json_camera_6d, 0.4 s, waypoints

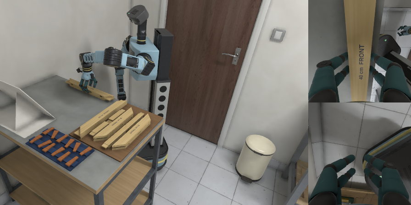R -321 136 2179, -7 84 53, 94 23 -24, 20, tips 19 -18 131, 19 18 131, -19 18 131, -19 -18 131. L -442 -93 1501, -8 84 53, 50 -43 75, 38, tips 19 27 130, 19 -28 131, -19 -28 131, -19 27 131. Base. Camera 1634, 8 -84 -53
{"right": {"position": [-0.321, 0.136, 2.179], "rotation": [0.323, -0.483, 0.814, 0.943, 0.233, -0.237], "gripper": 0.020, "thumb": [0.019, -0.018, 0.131], "index": [0.019, 0.018, 0.131], "middle": [-0.019, 0.018, 0.131], "ring": [-0.019, -0.018, 0.131]}, "left": {"position": [-0.442, -0.093, 1.501], "rotation": [-0.865, -0.324, 0.383, 0.496, -0.430, 0.755], "gripper": 0.038, "thumb": [0.019, 0.027, 0.130], "index": [0.019, -0.028, 0.131], "middle": [-0.019, -0.028, 0.131], "ring": [-0.019, 0.027, 0.131]}, "base": [0.000, 0.000, 0.000]}

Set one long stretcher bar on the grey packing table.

{"right": {"position": [-0.321, 0.136, 2.179], "rotation": [0.323, -0.483, 0.814, 0.943, 0.234, -0.236], "gripper": 0.020, "thumb": [0.019, -0.018, 0.131], "index": [0.019, 0.018, 0.132], "middle": [-0.019, 0.018, 0.132], "ring": [-0.019, -0.018, 0.132]}, "left": {"position": [-0.398, -0.144, 1.449], "rotation": [-0.865, -0.325, 0.383, 0.496, -0.430, 0.754], "gripper": 0.023, "thumb": [0.019, 0.009, 0.125], "index": [0.019, 0.002, 0.119], "middle": [-0.019, 0.002, 0.120], "ring": [-0.019, -0.001, 0.120]}, "base": [0.000, 0.000, 0.000]}
